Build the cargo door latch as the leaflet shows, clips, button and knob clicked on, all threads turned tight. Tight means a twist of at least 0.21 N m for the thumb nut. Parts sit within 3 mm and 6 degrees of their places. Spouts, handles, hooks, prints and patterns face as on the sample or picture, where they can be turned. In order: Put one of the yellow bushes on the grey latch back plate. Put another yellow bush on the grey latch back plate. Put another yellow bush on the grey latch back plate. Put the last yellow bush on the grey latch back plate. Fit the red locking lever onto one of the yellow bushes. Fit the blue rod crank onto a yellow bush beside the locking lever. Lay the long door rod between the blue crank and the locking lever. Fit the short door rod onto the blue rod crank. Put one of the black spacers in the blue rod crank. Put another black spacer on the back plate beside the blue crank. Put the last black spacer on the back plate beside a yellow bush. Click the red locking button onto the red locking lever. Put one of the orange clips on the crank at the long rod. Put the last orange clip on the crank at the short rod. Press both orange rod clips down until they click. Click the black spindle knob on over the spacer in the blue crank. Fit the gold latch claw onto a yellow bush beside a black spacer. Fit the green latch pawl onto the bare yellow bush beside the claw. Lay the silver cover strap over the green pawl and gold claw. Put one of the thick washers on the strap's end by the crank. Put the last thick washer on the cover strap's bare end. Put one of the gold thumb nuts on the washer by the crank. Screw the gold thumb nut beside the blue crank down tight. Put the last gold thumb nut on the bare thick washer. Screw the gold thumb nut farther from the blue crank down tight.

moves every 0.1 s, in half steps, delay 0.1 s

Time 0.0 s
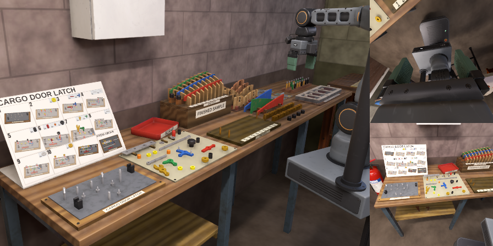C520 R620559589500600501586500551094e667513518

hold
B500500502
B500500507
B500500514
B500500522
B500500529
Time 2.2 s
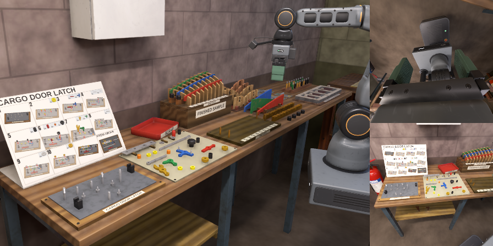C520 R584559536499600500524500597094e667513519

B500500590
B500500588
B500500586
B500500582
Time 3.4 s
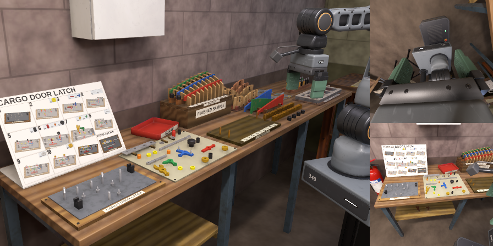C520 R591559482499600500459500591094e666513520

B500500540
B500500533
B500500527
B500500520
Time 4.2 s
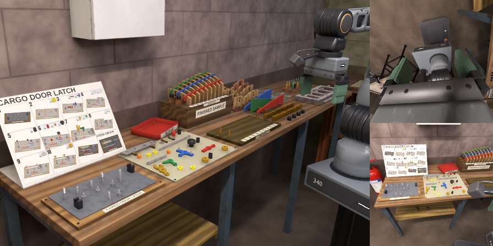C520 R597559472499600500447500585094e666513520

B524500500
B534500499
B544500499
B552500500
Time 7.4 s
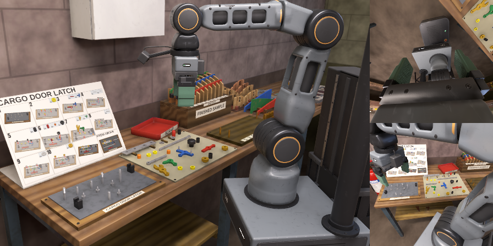C520 R502559460499600500493500600094e586513470

B500500416
B500500420
B500500423
B500500429
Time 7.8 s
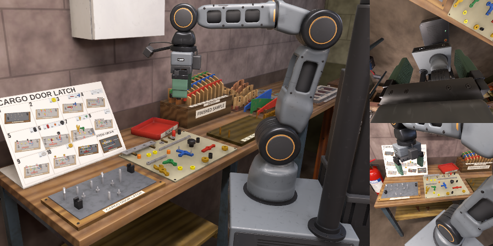C520 R502559480499600500517500599094e586513469

B500500435
B500500443
B500500450
R500500498 B500500459
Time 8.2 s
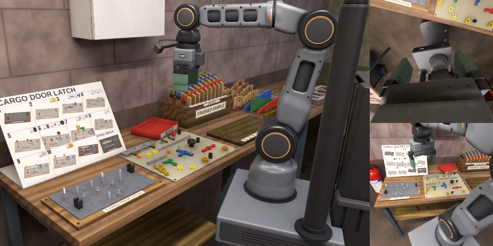C520 R506559495499600500534500594094e586513469

B500500469
B500500479
B500500489
hold
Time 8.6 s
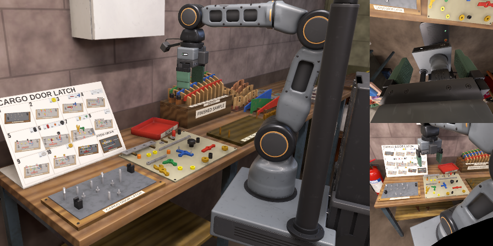C520 R508559501499600500542500591094e587513469

hold
R500502502500500500460 B500500500
R499518506500502500460
R496538514500502500460
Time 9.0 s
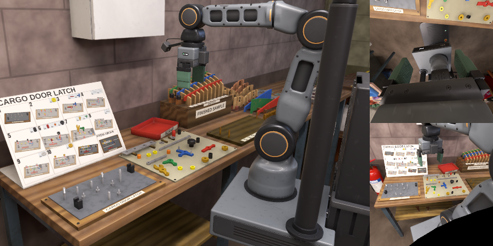C520 R508559502499600500542500591094e586513469

R493568523500506500500
R489592533500508500500
R489606537500510500460
R488608539500512500460
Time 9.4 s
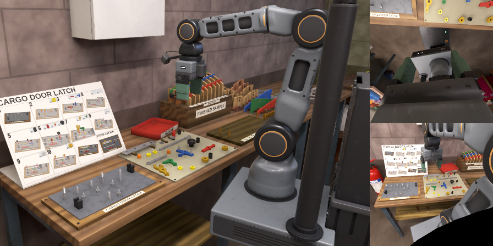C520 R507575507500600500546500589071e581512471

R488610539502514502464
R488610539502516502500
R489608537502514500500
R489610537500514500500
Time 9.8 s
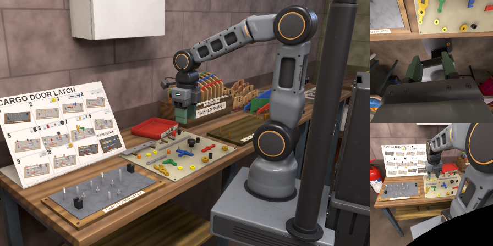C520 R504598515499600500555500583035e568512477

R489610535500514502500
R491610531502512502500
R493600521502510500500
R496588514
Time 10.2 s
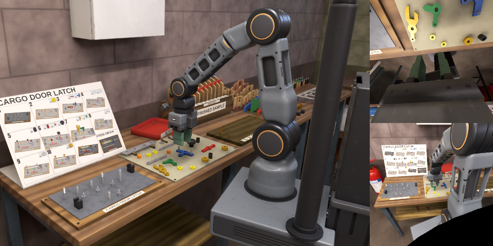C520 R502621522499600500562500578030e553515488

R497564506502504500500
R500540502
R500516500
R500504500
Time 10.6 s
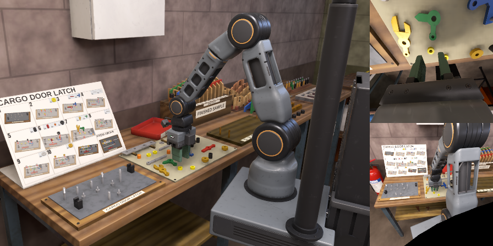C520 R502633523499600501564500576030e547518493

hold
hold
R498512500
R496524501
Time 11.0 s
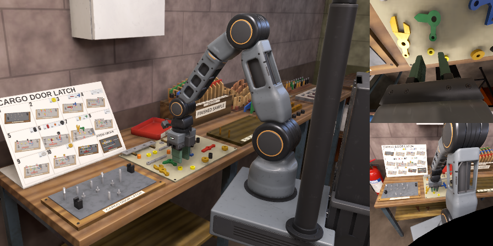C520 R502633523499600501564500576030e546518493

R496538501498500500500
R498542502
R502532500
R500516500
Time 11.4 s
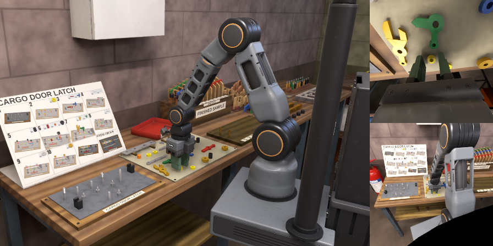C520 R501641524499600500564500576030e541521497

R500506500
hold
hold
R500498500500500500470
hold
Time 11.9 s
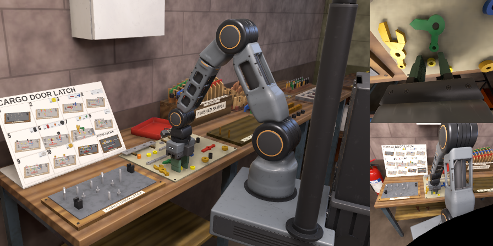C520 R501642524499600500564500576030e540521497

R500500500
hold
hold
hold
